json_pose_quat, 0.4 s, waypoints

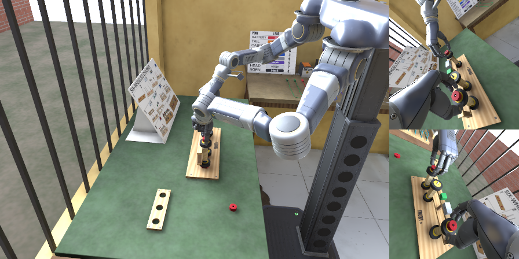R 464 -111 151, 1 0 -100, 71 71 1, 38, tips 14 20 124, 24 73 125, 6 73 125, -10 40 64, -21 40 57. L 465 119 151, 0 -1 -100, -12 99 -1, 38, tips 15 -21 124, 24 -73 125, 6 -74 125, -10 -40 63, -22 -40 57. Base. Camera 423 1048 776, 8 -84 -53, -99 -10 1
{"right": {"position": [0.464, -0.111, 0.151], "rotation": [0.006, 0.382, 0.924, 0.004], "gripper": 0.038, "thumb": [0.014, 0.020, 0.124], "index": [0.024, 0.073, 0.125], "middle": [0.006, 0.073, 0.125], "ring": [-0.010, 0.040, 0.064], "little": [-0.021, 0.040, 0.057]}, "left": {"position": [0.465, 0.119, 0.151], "rotation": [0.000, -0.062, 0.998, -0.007], "gripper": 0.038, "thumb": [0.015, -0.021, 0.124], "index": [0.024, -0.073, 0.125], "middle": [0.006, -0.074, 0.125], "ring": [-0.010, -0.040, 0.063], "little": [-0.022, -0.040, 0.057]}, "base": [0.000, 0.000, 0.000]}

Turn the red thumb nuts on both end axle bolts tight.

{"right": {"position": [0.465, -0.111, 0.152], "rotation": [0.001, 0.081, 0.997, 0.011], "thumb": [0.015, 0.021, 0.124], "middle": [0.007, 0.074, 0.125], "ring": [-0.010, 0.040, 0.065], "little": [-0.021, 0.039, 0.059]}, "left": {"position": [0.463, 0.118, 0.151], "rotation": [0.005, -0.364, 0.931, -0.009], "thumb": [0.015, -0.020, 0.124], "ring": [-0.010, -0.040, 0.066], "little": [-0.022, -0.040, 0.058]}}
